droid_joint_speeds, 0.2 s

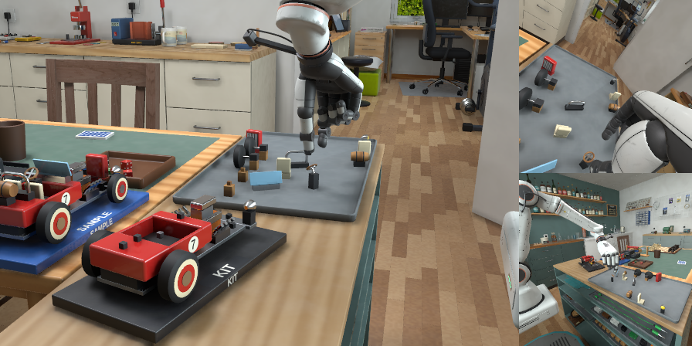R joints 3 12 108 -63 82 94, 546 -160 852, 3 0 -100, -22 -98 -1, 23, tips 21 35 177, 21 99 178, 9 62 105, -14 57 94, -31 55 85. Torso joints 363. Base. Camera 304 948 1137, 30 -91 -30, -95 -31 1

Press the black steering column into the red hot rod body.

[0.00, 0.48, -0.65, -0.14, 1.05, 0.00, 0.83, 0.000, 0.000, 0.000, 0.000, 0.000, 0.000, 0.000, 0.000, 0.000, 0.000, 0.000, 0.000, 0.000, 0.000, 0.000, 0.000, 0.000, 0.000, 0.00]
